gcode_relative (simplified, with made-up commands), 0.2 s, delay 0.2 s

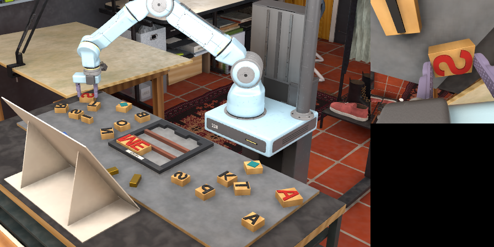R 446 -462 40, 0 0 -100, 62 -78 0, 57. Base. Camera 1501 1130 855, -62 -64 -45, -71 70 -1

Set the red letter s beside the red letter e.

G91 G1 X-0.1 Y0.1 Z4.4 A0.0 B0.0 C0.0 S46.9
